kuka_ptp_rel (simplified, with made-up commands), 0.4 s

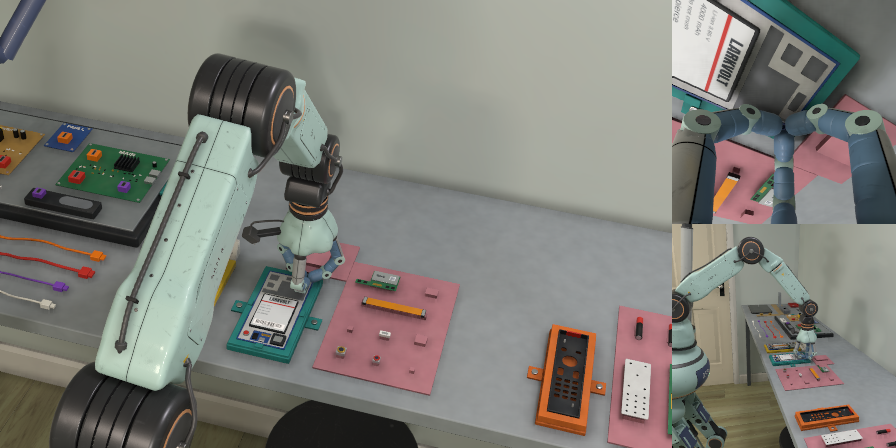R joints -14 42 91 -3 40 -2, 523 135 868, 1 0 -100, 95 31 1, 5, tips 0 -11 132, 9 5 133, -9 5 132. Torso joints 290. Base. Camera -501 -532 1989, 66 40 -63, 54 -84 4

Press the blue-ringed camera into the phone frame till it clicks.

PTP_REL {A1 -0.03, A2 0.02, A3 -0.06, A4 -0.01, A5 0.02, A6 0.04}
GRIP(0.0)
SET_thumb({thumb_x 0.0, thumb_y -1.6, thumb_z 1.1})
SET_index({index_x 3.1, index_y 0.9, index_z 1.9})
SET_middle({middle_x -2.2, middle_y 0.8, middle_z 1.1})
